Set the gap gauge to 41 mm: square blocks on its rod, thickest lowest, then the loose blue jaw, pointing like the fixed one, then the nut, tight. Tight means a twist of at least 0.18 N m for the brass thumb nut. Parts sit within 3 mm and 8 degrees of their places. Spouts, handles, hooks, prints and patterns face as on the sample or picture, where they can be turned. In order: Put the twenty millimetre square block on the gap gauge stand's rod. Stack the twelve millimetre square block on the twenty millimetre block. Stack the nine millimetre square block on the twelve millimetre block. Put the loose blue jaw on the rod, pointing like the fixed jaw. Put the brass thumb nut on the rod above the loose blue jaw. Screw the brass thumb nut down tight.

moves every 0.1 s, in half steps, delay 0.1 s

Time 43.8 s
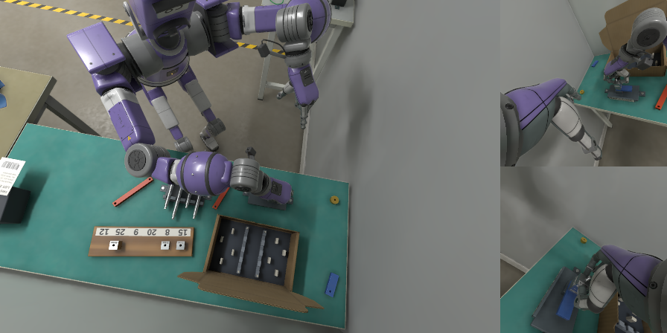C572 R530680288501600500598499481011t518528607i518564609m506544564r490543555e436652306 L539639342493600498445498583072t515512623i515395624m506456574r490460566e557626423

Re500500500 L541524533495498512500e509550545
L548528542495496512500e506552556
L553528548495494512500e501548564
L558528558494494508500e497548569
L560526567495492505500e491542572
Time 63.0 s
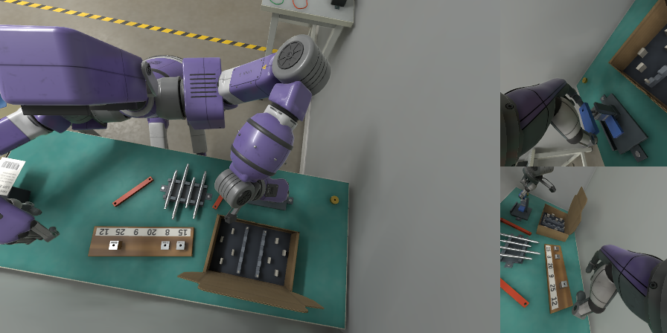C572 R390638263500600500576500435027t517518607i516576608m506544574r490540566e320640297 L525668290507592539402500518043t515494624i516417625m506455563r490457555e530589334

L498510500
L500498500
hold
hold
hold
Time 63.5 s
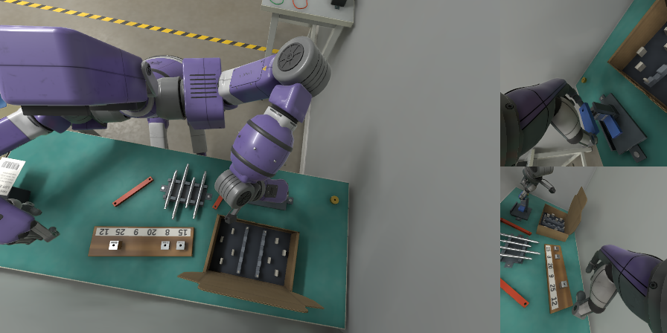C572 R390638263500600500576500435027t517518607i516576608m506544574r490540566e320640297 L525668290507592539402500518043t516494625i516417625m506455563r490457555e530589334

hold
hold
L498496500
L496496501
L496500501
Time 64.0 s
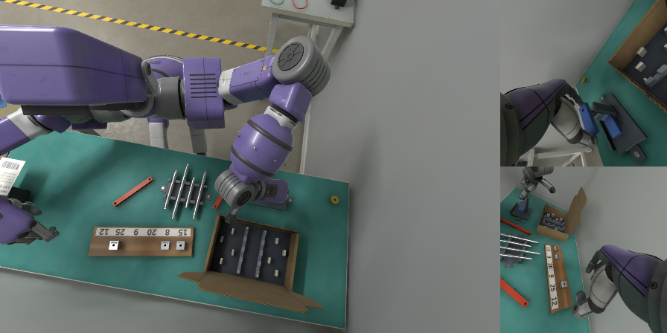C572 R390638263500600500576500435027t517518607i516576608m506544574r490540566e320640297 L525668290507592539402500518043t516494625i516417625m506455563r490457555e530589334

L498506500
L500506500
Lt500480498
L500504500
hold
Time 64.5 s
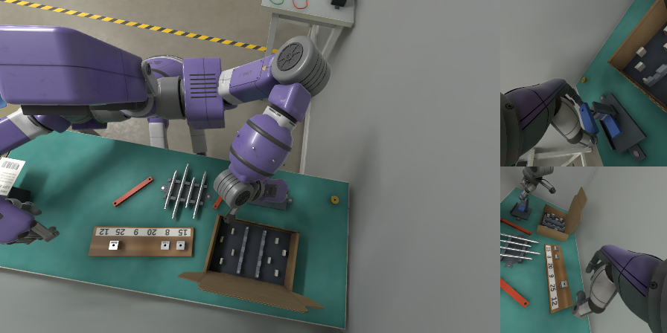C572 R390638263500600500576500435027t517518607i516576608m506544574r490540566e320640297 L525669290507592539402500518043t516493624i515417625m506455563r490457555e530589334

hold
hold
L500500500
L500504500
L500508500
L500510500
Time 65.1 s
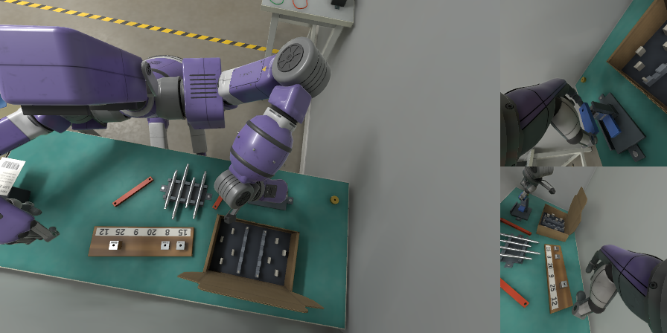C572 R390638263500600500576500435027t517518607i516576608m506544574r490540566e320640297 L525670290507592539402500518043t515493624i516417625m506455563r490457555e530589333

L500512500
L500512500e507510494
L500510500e513516495
L500510500e515518494
L500498500e494494501
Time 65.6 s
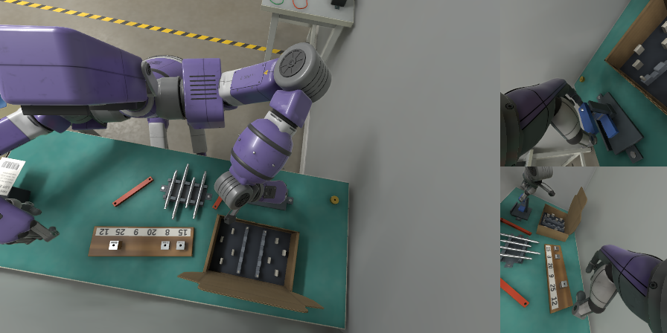C572 R390638263500600500576499435027t517518607i516576608m506544574r490540566e320640297 L525672290507592538402500518043t515493624i515417625m506455563r490457555e532592332

hold
hold
hold
hold
hold
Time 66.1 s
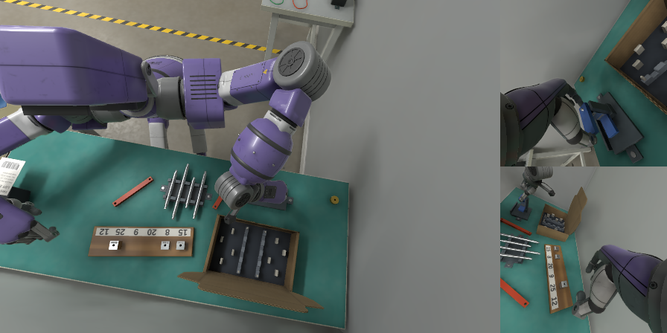C572 R390638263500600500576500435027t517518607i516576608m506544574r490540566e320640297 L525671290507592539402500518043t515493624i516416625m506455563r490457555e531590332

L500500500
hold
L500504500
L500506500
L500508500
L500508500
L500506500
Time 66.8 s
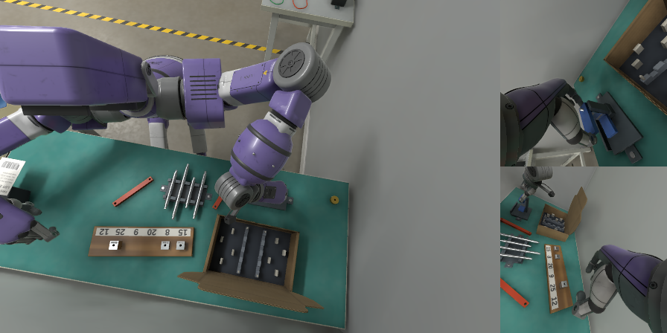C572 R390638263500600500576500435027t517518607i516576608m506544574r490540566e320640297 L525673290507592539402500518043t515493624i516416625m506455563r490457555e531591332

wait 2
L500502500t500490500i500510499
Lt500501500i500501500
Li500499500
Lt500501500i500499500
Lt500501500i500498500
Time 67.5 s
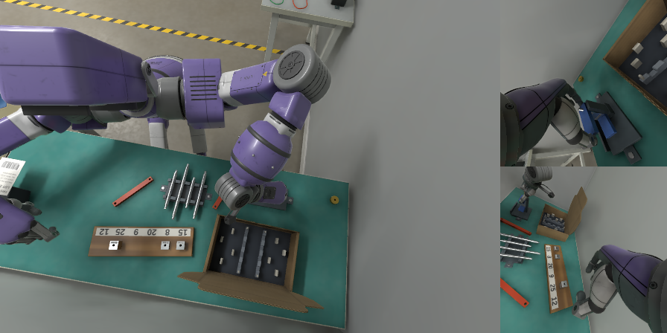C572 R390638263500600500576500435027t517518607i516576608m506544574r490540566e320640297 L525673290507592539402500518046t515496624i515415625m506455563r490457555e531591331

Lt500502500i500497500
Lt500508500i500490500m500501504r500501504
Lt500509501i500486500m500502507r500503506
Lt500513499i500488500m500502507r500503507
Lt501509498i501493499m500501507r500501506
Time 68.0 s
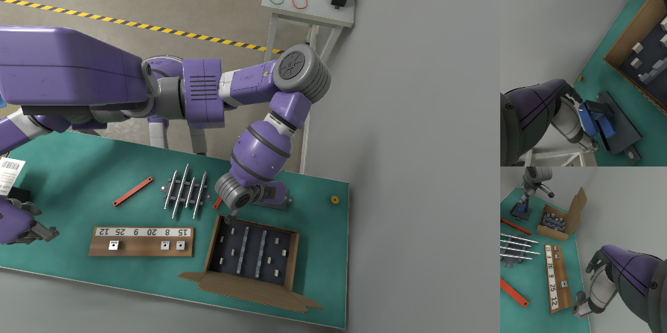C572 R390638263500600500576500435027t517518607i516576608m506544574r490540566e320640297 L525673290507592539402500518061t515505625i515401626m506456568r490459560e531591331

Li500495498m500500505r500500504
L500488500t500493501i500505500r500499503
L500466500t500486501i500511500r500500502
L504448501t500484501
L513444501t500488500
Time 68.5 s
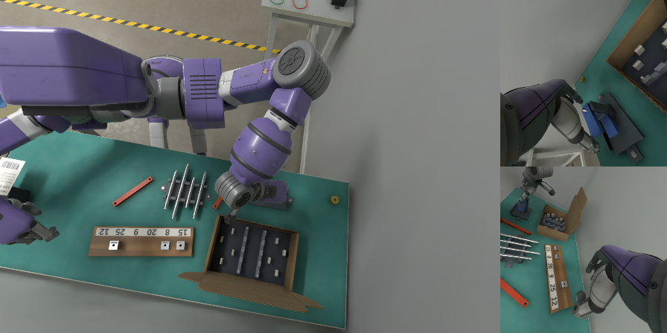C572 R390638263500600500576500435027t517518607i516576608m506544574r490540566e320640297 L525667290507592538402500519050t515498624i515410626m506457574r490460566e531589335

L525458500499508502500t500488500i500506499
L539476500493522506500t500487500i500511500
L560498501490534509500i500512500
L583516502488544511500t500497500i500505500
L597526500486550512500t500498500i500505500e561590611
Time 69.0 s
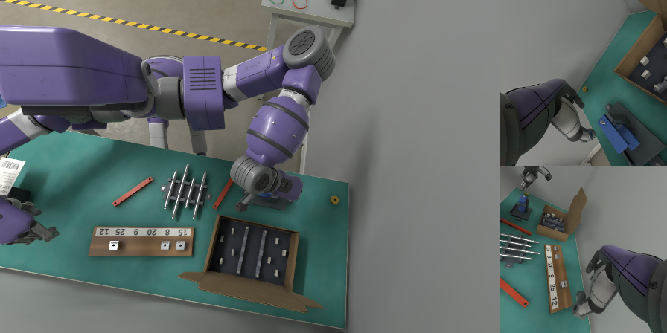C572 R390638263500600500576499435027t517518607i516576608m506544574r490540566e320640297 L538663290509595531408496539029t515483624i515422625m506457574r490460566e541598352

L601530499484554512500t500501500i500502500e533570615
L601530501484554512500e508546607
L605530500484554512500t500498500i500503500e496532592
L610532501484556512500t500490499i500509499m500500498r500500498
L612530503483554515500t500498500i500502500m500500501r500499500
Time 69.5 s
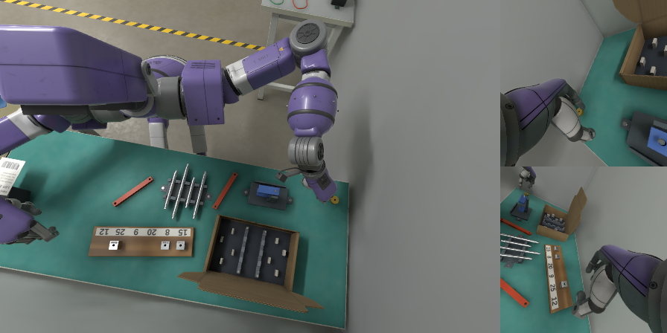C572 R390638263501600500576499435027t517518607i516576608m506544574r490540566e320640297 L564671289507599514438493578024t515481624i515427625m506457573r490460566e545612376

L608528504483552513500i500498500m500500501r500500501
L604526503484548510500r500500501
L583528502487540507500t500502500
L556534500491528504500
L531540500496516501500
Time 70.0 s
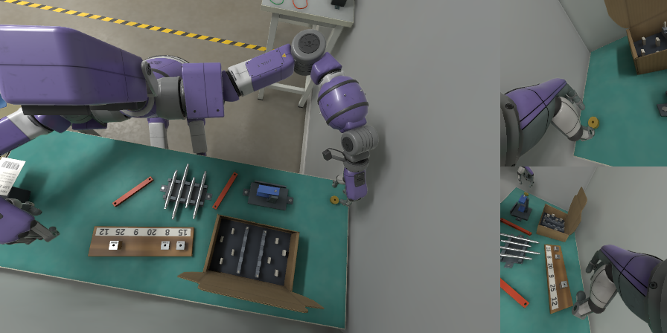C572 R390638263500600500576500435027t517518607i516576608m506544574r490540566e320640297 L586679288500600501472499596026t515481624i515425625m506457574r490460566e549624378

L515546500
L504540499500502500500
L500522500
hold
hold
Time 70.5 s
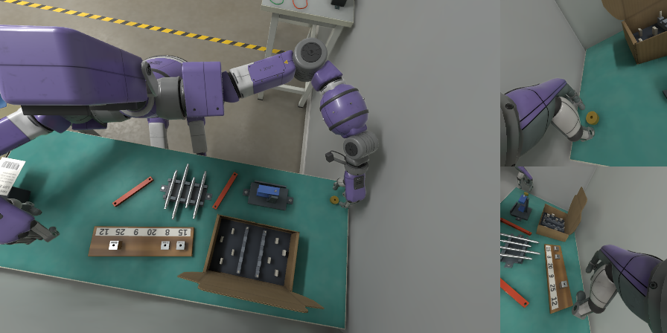C572 R390638263500600500576500435027t517518607i516576608m506544574r490540566e320640297 L588686288500600500475500597026t515482624i515425625m506457574r490460566e550626377

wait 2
L500512492
L500522485
L499530486
L499528494
L500524498
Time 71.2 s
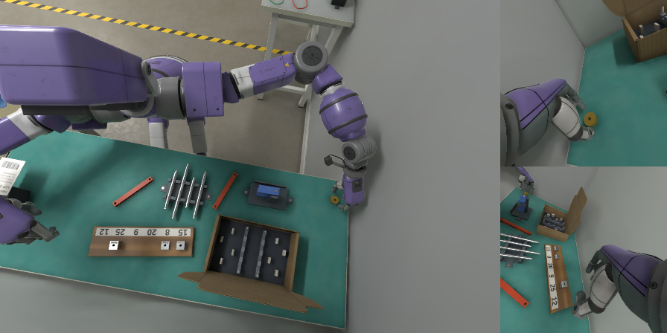C572 R390638263500600500576500435027t517518607i516576608m506544574r490540566e320640297 L588691286500600500475500597026t515482624i515425625m506457574r490460566e551628374

L500520500
L500514500
hold
hold
hold
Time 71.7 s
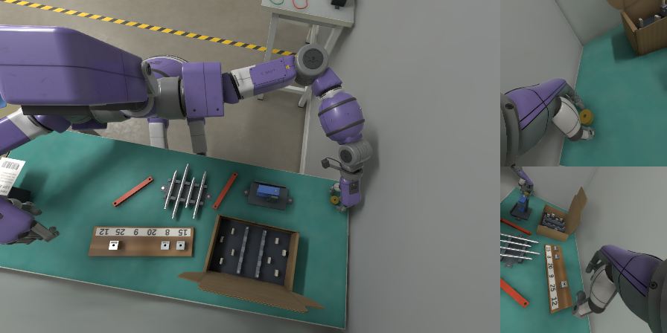C572 R390638263500600500576500435027t517518607i516576608m506544574r490540566e320640297 L588694286500600500475500597026t515482624i515425625m506457574r490460566e551628374

Lt500495500i500504500
hold
Lt500495500i500504500
Lt500496500i500504500
Lt500496500i500504500
Lt500496500i500504500
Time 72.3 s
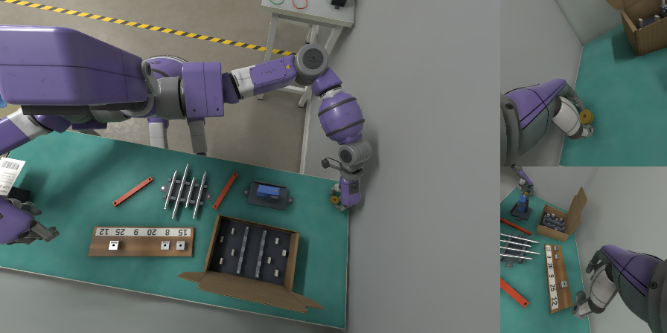C572 R390638263500600500576500435027t517518607i516576608m506544574r490540566e320640297 L588694286500600500475500597017t515475624i516430625m506457574r490460566e551628374

Lt500496500i500504500
Lt500501500i500505500
Lt500496499i500504499
Lt501489497i501510497m500500497r500500497
Lt502480495i502516495
Lt501481495i502516495m500500497r500500497
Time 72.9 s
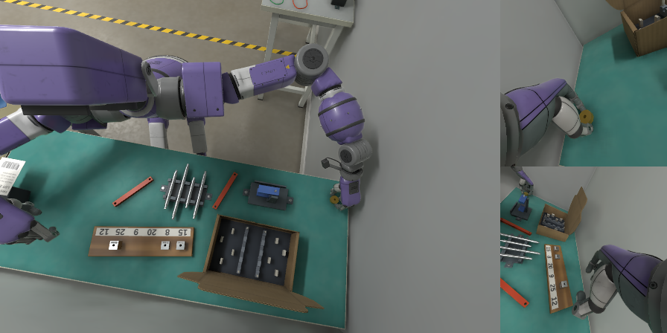C572 R390638263500600500576500435027t517518607i516576608m506544574r490540566e320640297 L588694286500600500475500597013t515473624i516434625m506457573r490460565e551628374

L500488498t501481495i502517495m500500497r500500497
L500466498m500500497r500500497
L496442501m500500497r500500497
L488424503i503518494m500500497r500500497
L472420503500502500500
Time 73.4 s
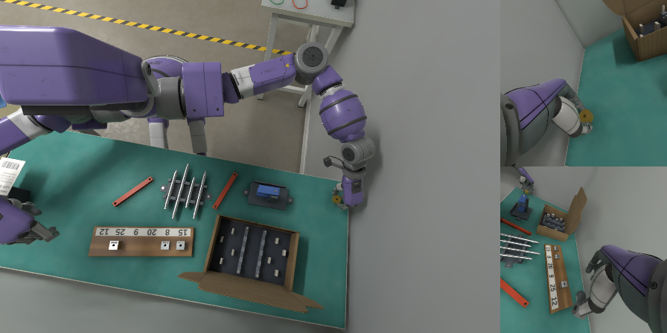C572 R390638263500600500576500435027t517518607i516576608m506544574r490540566e320640297 L587688286500600500475500597012t515472624i515434625m506457569r490460560e551627375

L449430502500504500500m500500497r500499497
L427448504500506500500
L406460505500510500500m500500497e482478533
L396468505500510502500m500499498r500499499e481480532
L390470507500510502500e480480528
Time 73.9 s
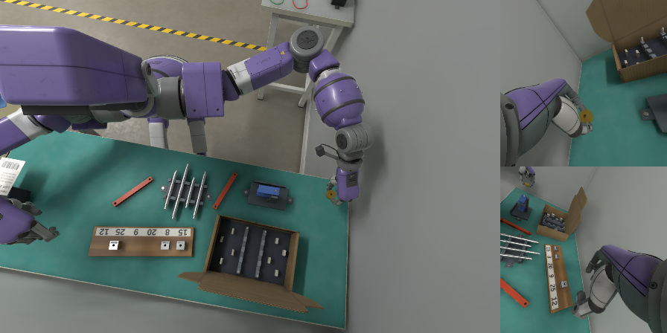C572 R390638263500600500576500435027t517518607i516576608m506544574r490540566e320640297 L570672287501600500480500598012t515472624i516434625m506456564r490459557e546620383

L390472507500510502500
L390470507500510502500
L392470506500510502500
L403474506500508502500
L417480504500508502500
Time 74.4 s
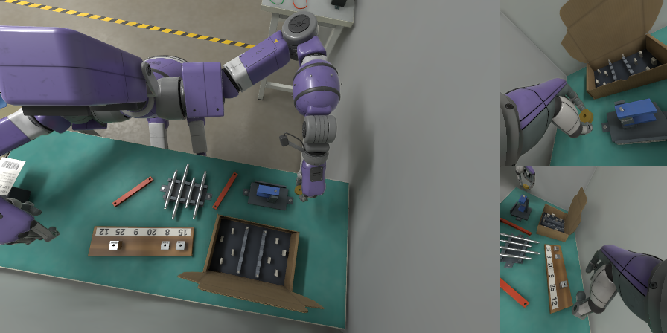C572 R390638263500600500576500435027t517518607i516576608m506544574r490540566e320640297 L542664289501600500488500599012t515472624i516434625m506456563r490458556e541614388

L435488502
L457504501500504500500
L478524501
L492528502499502502500
hold
